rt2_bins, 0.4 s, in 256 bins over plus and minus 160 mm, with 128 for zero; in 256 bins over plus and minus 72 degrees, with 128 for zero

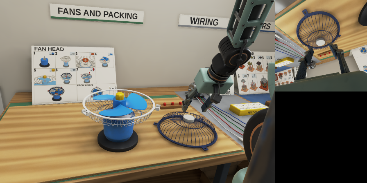R 492 -55 138, 52 3 -85, -4 100 1, 68. Base. Camera -163 246 447, 93 -11 -36, -9 -99 7

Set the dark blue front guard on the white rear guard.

0 133 126 119 127 128 129 130 128 128 128
